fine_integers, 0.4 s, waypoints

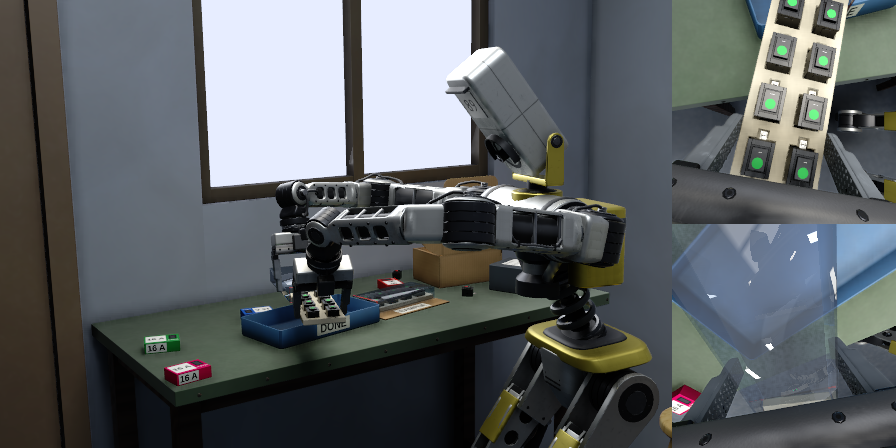R 480 -283 128, 0 26 -97, -100 1 0, 89. L 500 -44 133, -6 -48 -88, -99 12 1, 83. Base. Camera 910 1453 557, -28 -95 -16, -96 29 -3
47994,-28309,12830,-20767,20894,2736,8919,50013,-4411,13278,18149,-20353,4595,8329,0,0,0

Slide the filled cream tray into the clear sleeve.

47937,-28291,12883,-20860,20823,2768,8663,49207,-5003,13078,18927,-19845,4806,7633,-42,0,-4
